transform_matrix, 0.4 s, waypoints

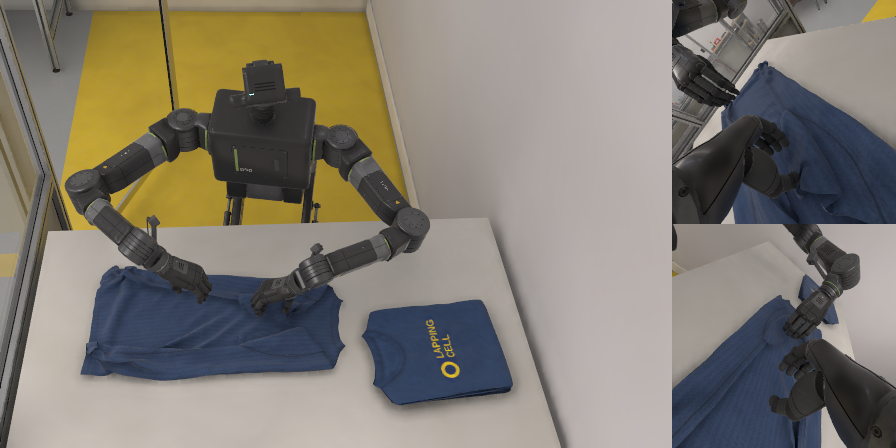R 516 -126 909, 0 0 -100, -9 100 0, 40, tips 15 19 124, 21 75 126, 4 75 125, -12 75 122, -28 77 109. L 497 91 840, 8 -1 -100, 14 99 0, 41, tips 15 -19 124, 21 -74 125, 4 -75 125, -12 -75 122, -28 -77 109. Base. Camera 1575 211 2465, -65 1 -76, -7 99 8
right matrix: -0.996 -0.085 -0.002 0.516 -0.085 0.996 -0.002 -0.126 0.002 -0.002 -1.000 0.909; gripper: 0.040; thumb: 0.015 0.019 0.124; index: 0.021 0.075 0.126; middle: 0.004 0.075 0.125; ring: -0.012 0.075 0.122; little: -0.028 0.077 0.109
left matrix: -0.987 0.137 0.085 0.497 0.137 0.991 -0.011 0.091 -0.085 0.000 -0.996 0.840; gripper: 0.041; thumb: 0.015 -0.019 0.124; index: 0.021 -0.074 0.125; middle: 0.004 -0.075 0.125; ring: -0.012 -0.075 0.122; little: -0.028 -0.077 0.109
base: 0.000 0.000 0.000

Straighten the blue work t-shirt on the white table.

right matrix: -0.996 -0.086 -0.002 0.516 -0.086 0.996 -0.002 -0.126 0.002 -0.002 -1.000 0.909; thumb: 0.015 0.019 0.125; ring: -0.013 0.074 0.122
left matrix: -0.987 0.138 0.084 0.500 0.137 0.990 -0.011 0.085 -0.085 0.000 -0.996 0.819; gripper: 0.040; ring: -0.013 -0.075 0.122
